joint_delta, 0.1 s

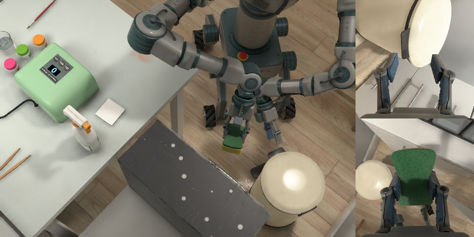R joints 141 42 -120 123 -112 75 -76, 579 -205 724, 49 -18 -85, -35 -94 -1, 44. L joints 89 -2 -130 92 -159 95 52, 496 4 414, 74 24 -62, 59 21 78, 58. Torso joints 83. Base. Camera 1039 -425 2012, -39 3 -92, 11 99 -1

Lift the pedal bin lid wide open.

R500500500500500500500498 L497499498491498493499500 B500500500
